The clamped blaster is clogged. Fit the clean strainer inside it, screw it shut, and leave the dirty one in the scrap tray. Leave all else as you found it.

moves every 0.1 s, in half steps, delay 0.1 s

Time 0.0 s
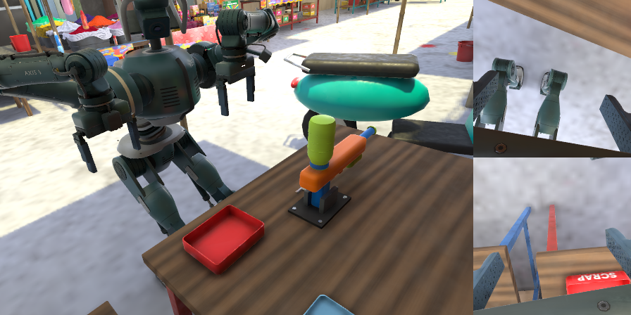C530 R423586406499600500561500580110e350536423 L497577451500600500440500420110e522533521

hold
R500496500 L500496500
R500484500e500484500 L500484500e500484500
R500468500e500466500 L500468500e500466500
R500454500e500454500 L500454500e500454500
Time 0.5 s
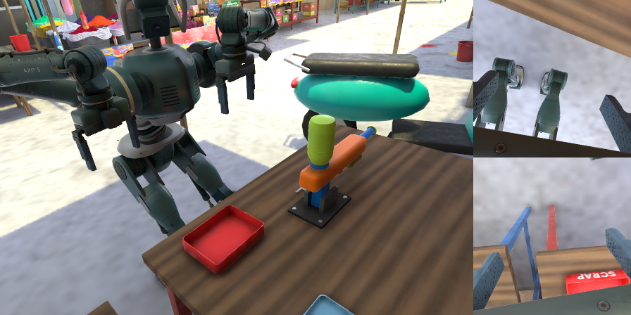C530 R423584406499600500561500580110e350535424 L497574451500600500440500420110e522532521

R500446500e500452502 L500446500e498452500
R500446500e500452502 L500446500e498454500
R500454500e500456500 L500454500e500456500
R500458500e500456500 L500458500e500456500
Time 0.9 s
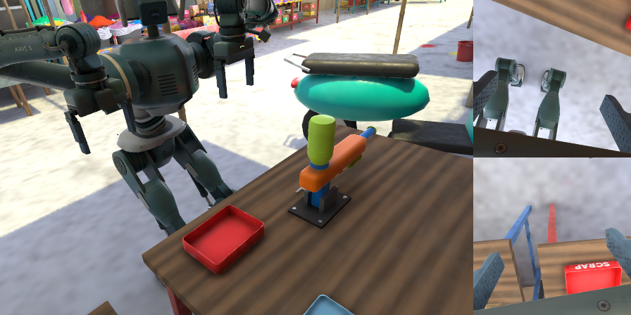C530 R423573406499600500561500580110e350525424 L497563451500600500440500420110e521522521

R500458500e500458500 L500458500e500456500
R500458500e500458500 L500458500e500456500
R500458500e500458500 L500458500e500458500
R500462500e500460500 L500462500e502460500
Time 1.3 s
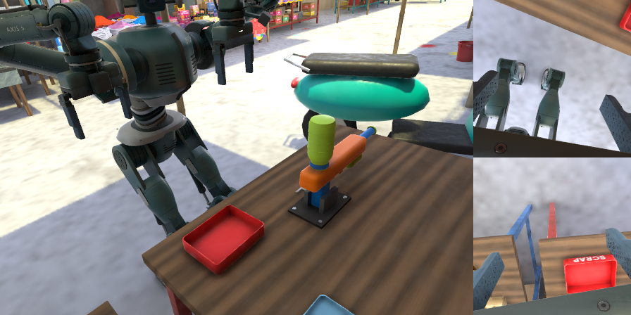C530 R423564406499600500561500580110e350517424 L497555451500600500440500420110e521513521

R500472500e500464498 L500472500e504464499
R500488500 L500488500
hold
hold
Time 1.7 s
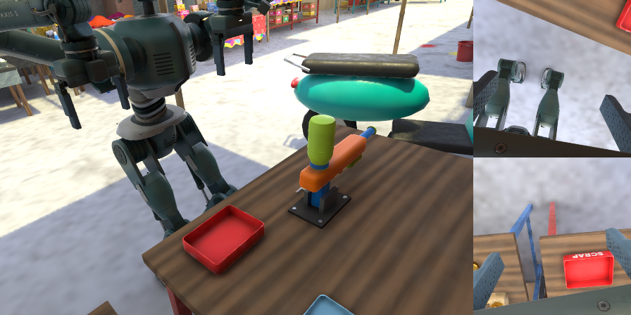C530 R423559406499600500561500580110e350509423 L497550451500600500440500420110e522506521

hold
hold
hold
R502502500500496498500
R504506499499486496500
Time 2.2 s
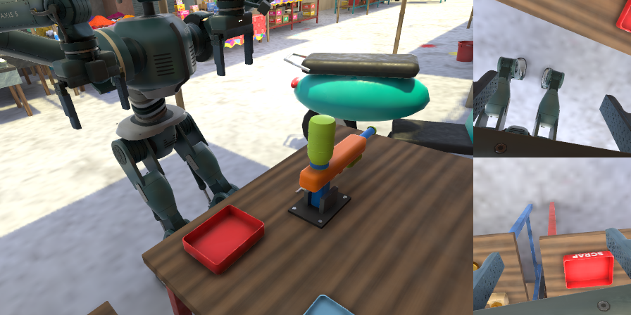C530 R423559406499600500561500580110e350510423 L497550451500600500440500420110e522506522

R510512498498472492500
R520518498498456488500e495550474
R528522498495444485500e497570466
R539526500490430482500e504584460
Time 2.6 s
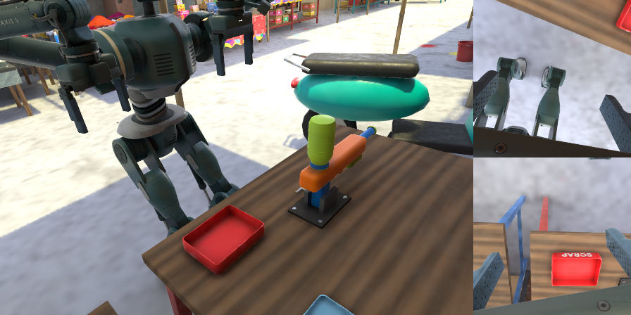C530 R425562406505600500545498589110e349516421 L497550451500600500440500420110e522506521

R552526506486420478500e514590458
R563520510479414478500e528592456
R573514516475412476500e540588455
R578506521471412477500e551582457
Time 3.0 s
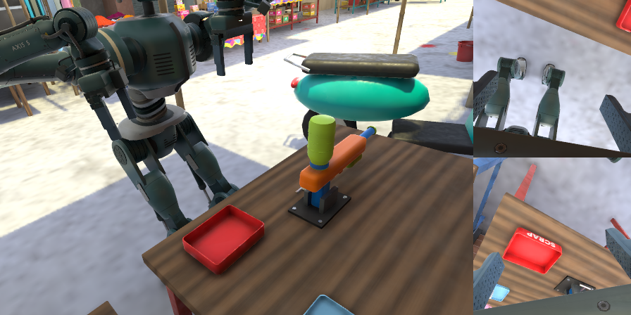C530 R435567407520598497491505599110e352534412 L497550451500600500440500420110e522506521

R578498525469418478500e558570462
R573492528469426480500e557560468
R565488528470436482500e554548475
R552486524475450485500e549532482
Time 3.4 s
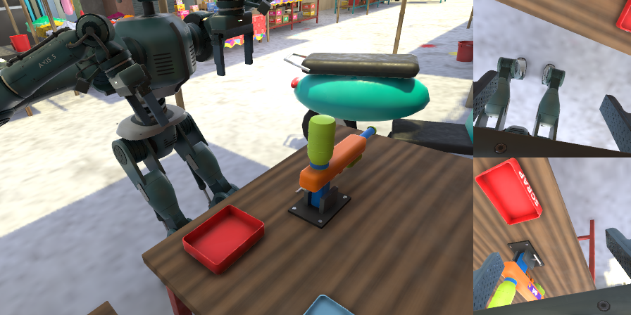C530 R451567412538592495439529574110e364550404 L497550451500600500440500420110e522506521

R538488519480464490500e538520486
R521494512489480494500
hold
R502498502
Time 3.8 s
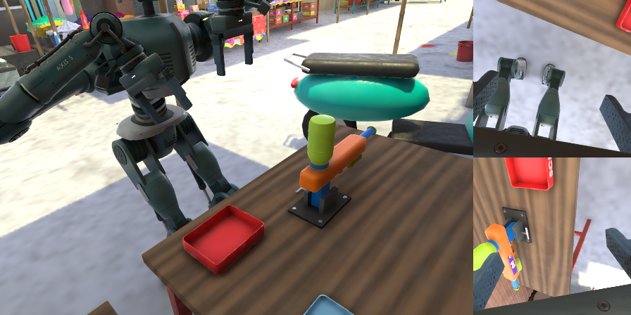C530 R459565416547588493425544550110e371555401 L498550451500600500440500420110e522506521

hold
hold
R519504504482468502460 L518500500500506500500
R541508512464436505460 L541502502500512500500
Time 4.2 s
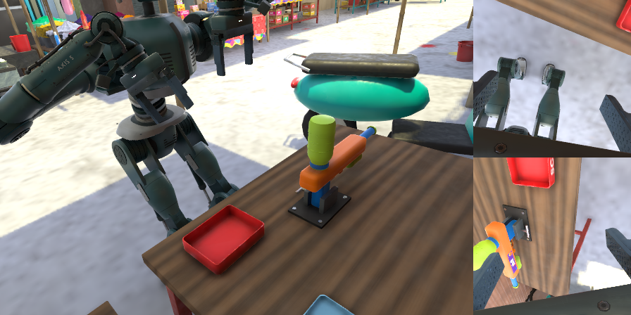C530 R459565416547588494425544549110e372555401 L497550451500600500440500420110e522506521

R567512521456422507460 L570504504500516500500
R585516526456422507460 L589504505500516500500
R591516529456422505460 L595504504500516500500
R594516530456420505464 L597504505500516500500
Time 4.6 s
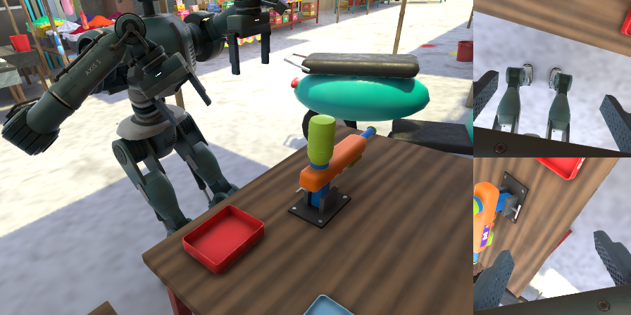C530 R472567419547588494412547494082e390561398 L510550452500600500432500427110e526509524

R596516530456420505500 L597504505500516500500
R596516530456422505500 L595504506500516500500
R596518530456420505500 L597504505500516498500
R591516527456420505500 L595506506500516498500
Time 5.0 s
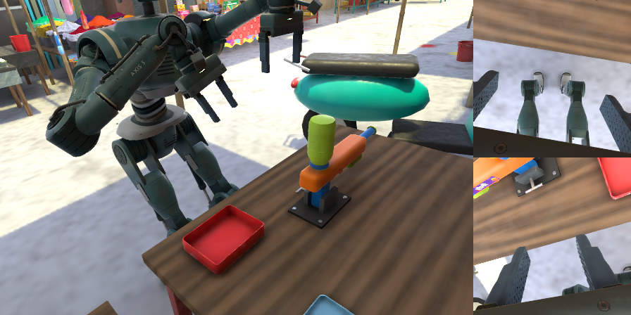C530 R492571426547588494432532435047e411563398 L530551453499600500424499435110e529513526

R576514522456422505500 L576504503500516500500
R554510516460428504500 L553502502500514500500
R528504509474452503500 L529500500500510498500
L510500500
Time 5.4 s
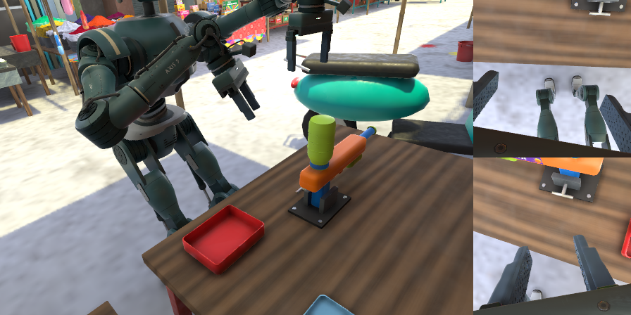C530 R508574430547588493478504403046e425561401 L546552454499600500417499444110e530516525

hold
hold
R500500498500500498500
hold
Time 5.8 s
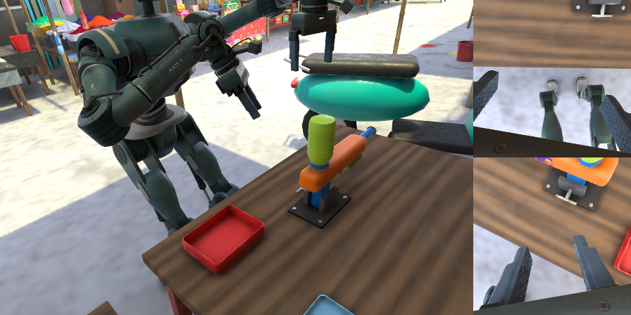C530 R509574431547588494486500401046e425560401 L548552454500600500416500446110e530516525

R500500500 B501497501
B503493502
B505488503
B507483504
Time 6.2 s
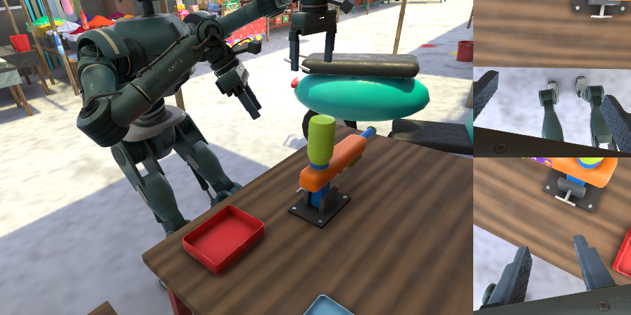C530 R509574430548588493487500401046e425560400 L548552453500600500416500445110e529516524

B509477506
B511473507
B513470508
B514467508
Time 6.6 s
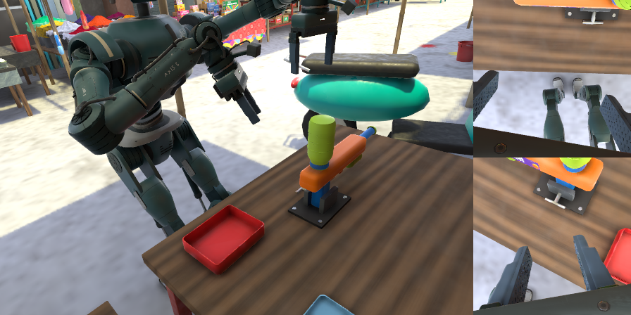C530 R508574422548588494488500401046e425560391 L546552446500600500417500444110e527516516

B515464509
B515462510
B516461510
B516461510
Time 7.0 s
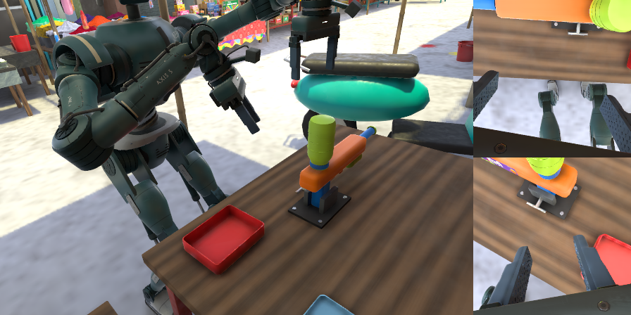C530 R506574409548588495491500400046e424560376 L544552434500600500419500442110e523516504

B516462510
B515464509
B514466509
B513469508
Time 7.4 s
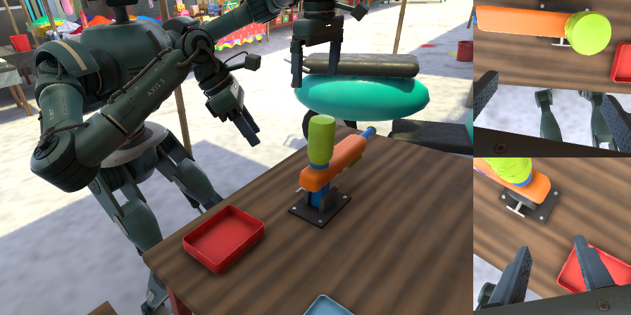C530 R505574394548588497494500400046e424560359 L543552420500600500420500440110e520516490

B512472508
B510476506
B508479505
B506484504
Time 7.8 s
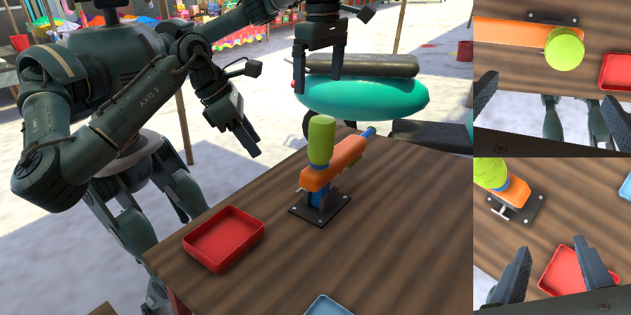C530 R505574384548588498496500400046e425560346 L542552410500600500422500438110e517516479

B504490503
B502495501
hold
hold
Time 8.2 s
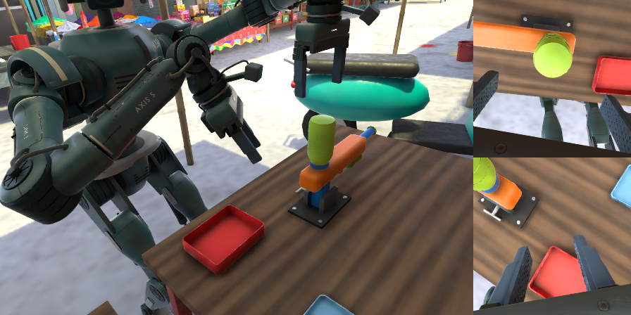C530 R505574379548588498497500400046e425560341 L541552406500600500422500437110e516516475

hold
hold
hold
L502516498500504500500
L505538495500508500500
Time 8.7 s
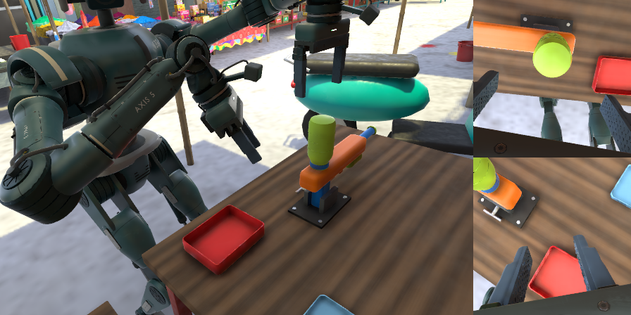C530 R505574379548588498497500400046e425560341 L541552406500600500422500437110e516516475

L511568492500512500500
L513590491500514500468
L511594492500512500500
L505582495500506500500
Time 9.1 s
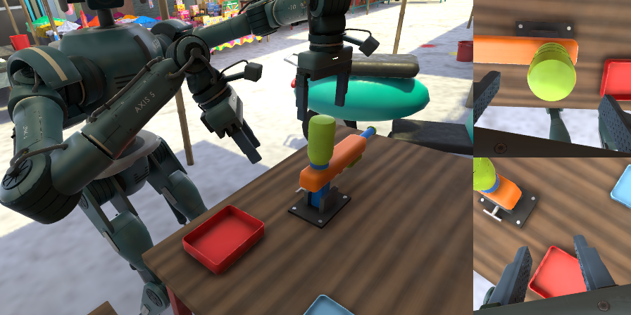C530 R505574379548588498497500400046e425560341 L543567405500600500417500445102e518522475

L502564498
L500546500500500500460
L500526500500502500460
L500508500500502500460
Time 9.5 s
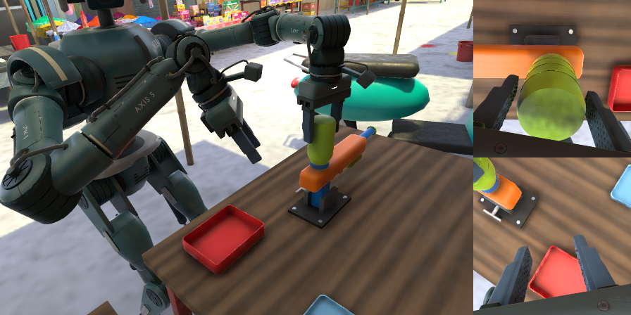C530 R505574379548588498497500400046e425560341 L544580404500600500416500446066e521529476

L500500500500500500460
L498500500500500500490
L498500500500500500490
L500500500500500500490
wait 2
L498500500500454500500
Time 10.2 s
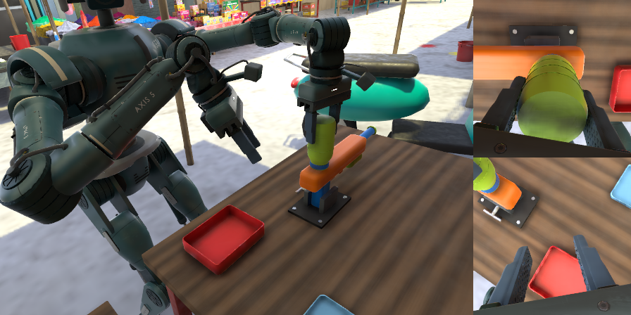C530 R505574379548588498497500400046e425560341 L544580404500600500415500447056e521530476

L498500500500410500500
L498498500500388500500
L498498500500384500500
L498498500500386500500
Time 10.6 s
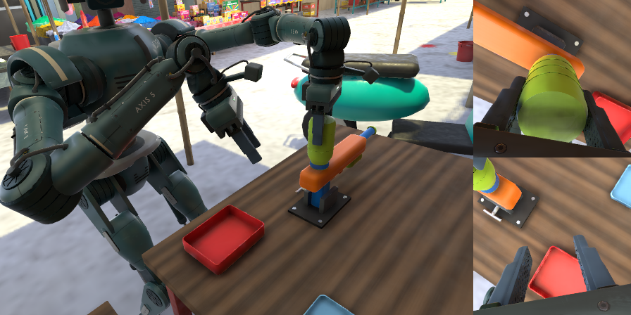C530 R505574379548588498497500400046e425560341 L544580404500600500460500408056e521529476

L498498500500384500500e498488498
L498498500500386500500
L498498500500384500500
L498498500500388500500
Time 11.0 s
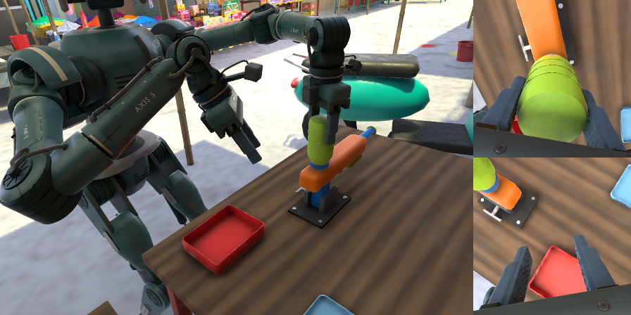C530 R505574379548588498497500400046e425560341 L544580404500600500541500409056e520527476

L498498498500388500500
L498498498500388500500
L498498500500386500500
L498498500500386500500e495482497
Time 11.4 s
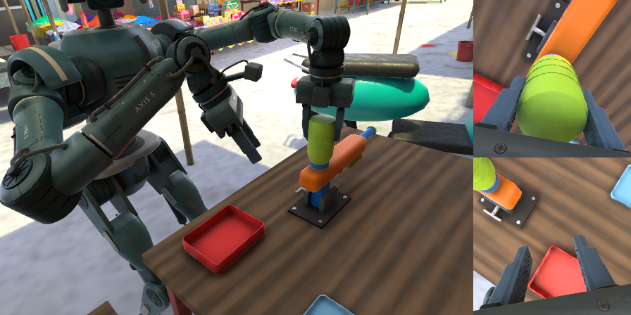C530 R505574379548588498497500400046e425560341 L544580404500600500594500466056e520526476

L498498500500386500500
L498496498500386500500
L498496498500386500500
L498496500500386500500
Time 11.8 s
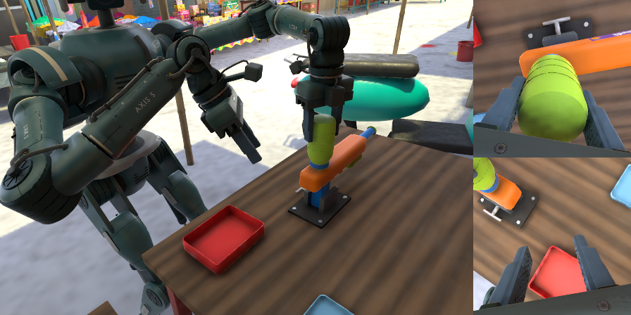C530 R505574379548588498497500400046e425560341 L544580404500600500589500545056e519523476

L498496500500388500500
L498496500500386500500
L498496500500386502500
L498496500500386502500
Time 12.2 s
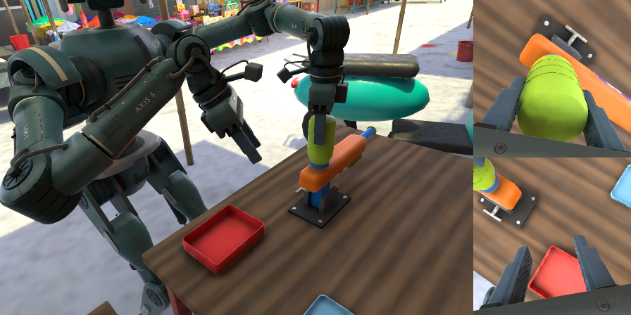C530 R505574379548588498497500400046e425560341 L544580404500600500528500596056e519522475

L498496500500388500500
L498496500500388502500
L498496500500386502500
L498496500500388500500e493484493
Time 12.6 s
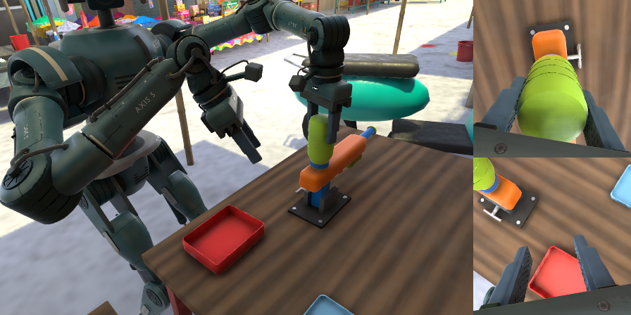C530 R505574379548588498497500400046e425560341 L544579404500600500450500587056e518520475

L498496500500388502500
L498496500500386502500
L498496500500394500500
L498496500500432500500
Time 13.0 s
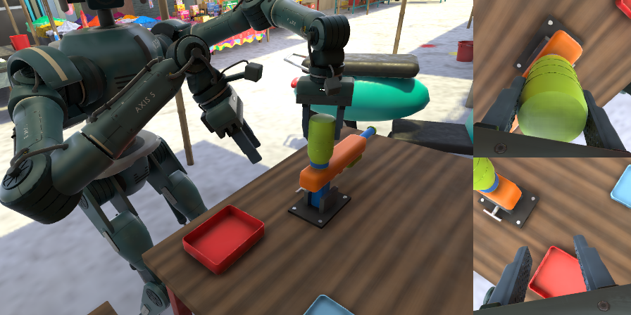C530 R505574379548588498497500400046e425560341 L544579404500600500403500525056e516517474

L498496500500472502500
hold
hold
L500500500500500500500
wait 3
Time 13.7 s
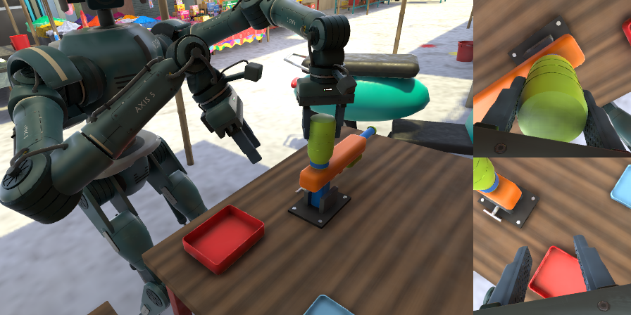C530 R505574379548588498497500400046e425560341 L544579404500600500400500504056e516517474

L498498500500544500512
L498496500500588502500
L500498502500606502500
L500500502500608500500
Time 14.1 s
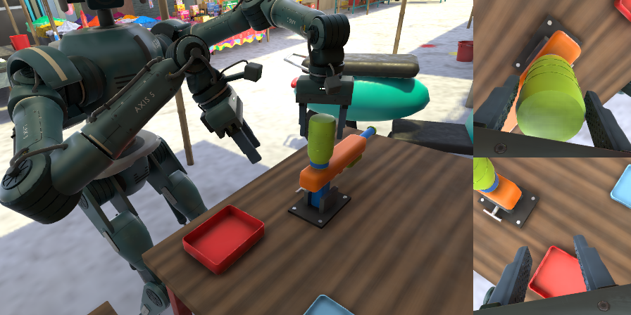C530 R505574379548588498497500400046e425560341 L543579404500600500409500542068e516517474

L500500500500608498500
L500500500500610500500
L500502500500610500500
L502502500500608500500
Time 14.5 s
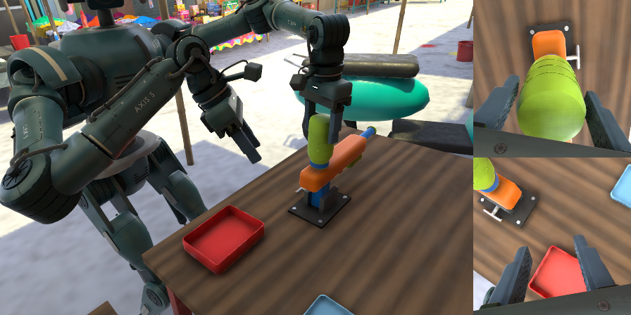C530 R505574379548588498497500400046e425560341 L544579404500600500474500596068e518521475

L500500500500610500500
L500500500500610500500
L500500500500610500500
L500500500500608500500
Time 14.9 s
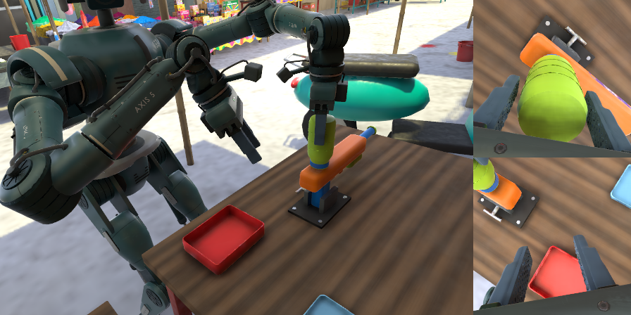C530 R505574379548588498497500400046e425560341 L544579404500600500541500591068e519522475

L500500500500608502500e500504500
L500502500500608500500
L500500498498608500500
L500500500500608500500
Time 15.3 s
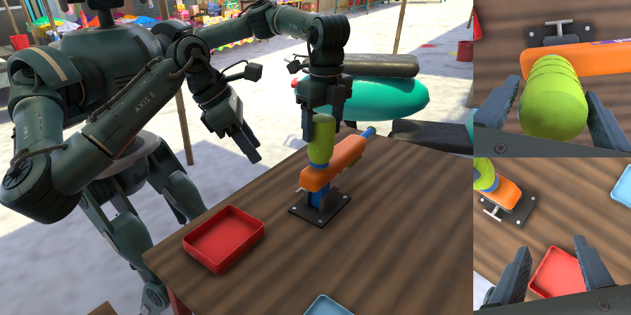C530 R505574379548588498497500400046e425560341 L543579404500600500594500535068e519524475

L502500500500608500500
L500500500500608500500
L500500500500610502500
L500500500500608500500
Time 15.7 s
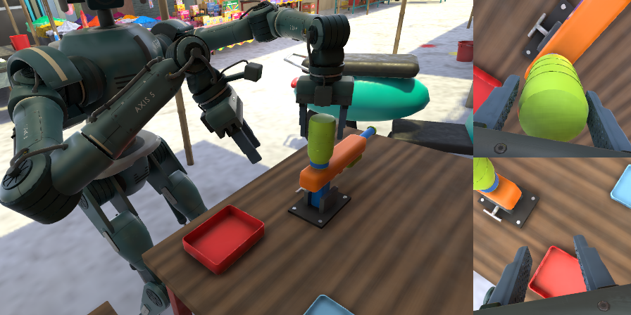C530 R505574379548588498497500400046e425560341 L544579404500600500591500459068e520526476

L500502500500610500500
L500502500500608500500
L500500500500608500500
L500500500500602500460
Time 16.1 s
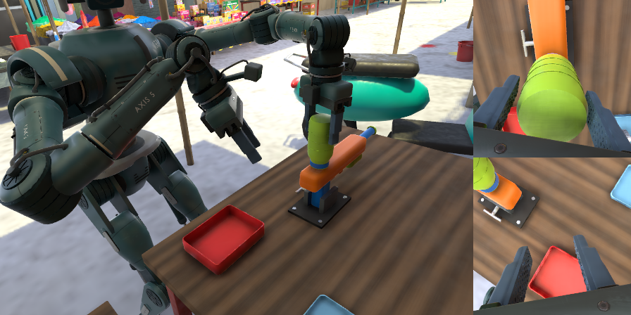C530 R505574379548588498497500400046e425560341 L544579404500600500536500407068e520528476

L500500500500568500460
L500500500500522500460
L500500500500464500460e498490500
L500500500500416500490
